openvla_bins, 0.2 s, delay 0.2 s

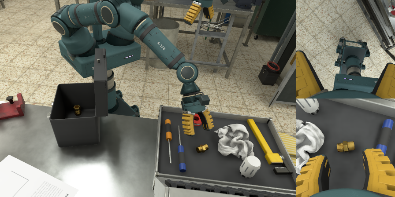R 173 106 709, 22 98 4, -91 21 -36, 50. L 203 -312 841, -7 76 64, -77 37 -52, 87. Camera 1537, 7 -76 -64

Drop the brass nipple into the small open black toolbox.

132 145 129 128 127 128 143 128 128 128 128 128 128 254
